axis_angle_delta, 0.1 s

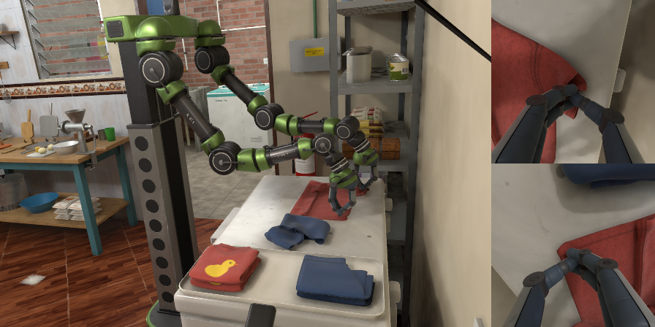R 675 -205 28, -8 1 -100, -97 22 8, 0, tips 0 0 143, 12 -1 146, -12 0 145. L 742 13 33, -4 0 -100, 100 -6 -4, 0, tips 0 3 144, 12 -3 147, -12 -3 146. Base. Camera 788 -1410 598, -32 90 -30, 95 31 -9

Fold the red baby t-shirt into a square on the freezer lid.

right position: -0.1 0.1 0.7; rotation: -0.53 -0.85 0.00 1.0; thumb: 0.0 2.2 -1.4; index: 0.0 -2.0 -1.2; middle: 0.0 -1.9 -1.1
left position: -0.2 0.0 1.0; rotation: 0.19 -0.98 -0.01 1.0; thumb: 0.0 -2.5 -1.6; index: 0.0 2.2 -1.2; middle: 0.0 2.1 -1.2
base: 0.0 0.0 0.0
